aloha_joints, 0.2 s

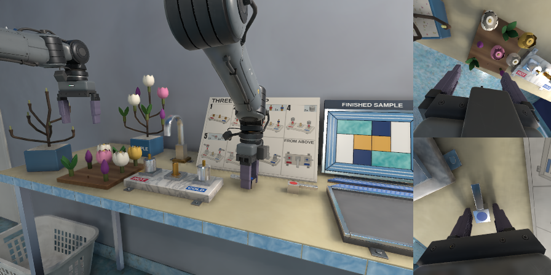R joints -4 3 19 71 -9 -68 109, 352 -374 17, 0 -1 -100, 88 -48 0, 47. L joints -6 1 -11 103 -2 -97 13, 389 172 196, 0 0 -100, 0 -100 0, 94. Torso joints 708. Base. Camera -267 -299 275, 98 9 -20, 9 -100 0
[-0.106, 0.016, -0.196, 1.806, -0.037, -1.699, 0.233, 1.00, -0.067, 0.050, 0.324, 1.230, -0.163, -1.181, 1.902, 0.50, 0.708, 0.000, 0.000, 0.000]

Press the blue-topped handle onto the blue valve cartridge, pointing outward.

[-0.106, 0.016, -0.196, 1.805, -0.037, -1.698, 0.233, 1.00, -0.066, 0.050, 0.324, 1.229, -0.162, -1.180, 1.901, 0.19, 0.708, 0.000, 0.000, 0.000]
